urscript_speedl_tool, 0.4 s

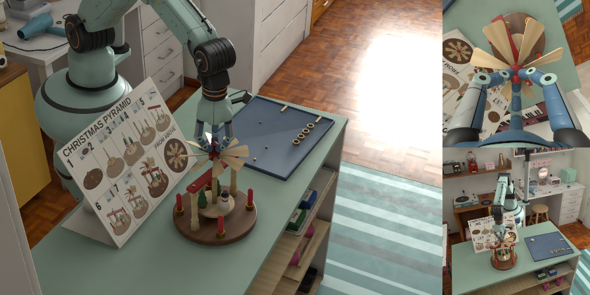R -17 870 1206, -1 100 3, -4 3 -100, 8, tips 0 -12 146, 10 6 145, -11 7 145. Base. Camera 1114, 0 59 81, 100 0 0

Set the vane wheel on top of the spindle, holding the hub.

speedl(in_tool([0.000, 0.001, 0.012, 0.00, 0.00, 0.00]), a=5)
rq_move(255)
set_thumb([0.000, 0.000, 0.000])
set_index([0.000, 0.000, 0.000])
set_middle([0.000, 0.000, 0.000])
set_base([0.000, 0.000, 0.000])
